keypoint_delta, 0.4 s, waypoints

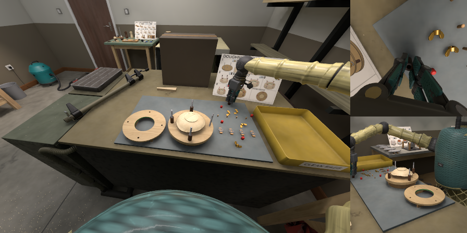R 379 462 658, 0 100 1, -80 0 -60, 14. Camera 517, 0 69 73, 100 0 0

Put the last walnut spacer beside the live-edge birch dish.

R473413469492500502507500500
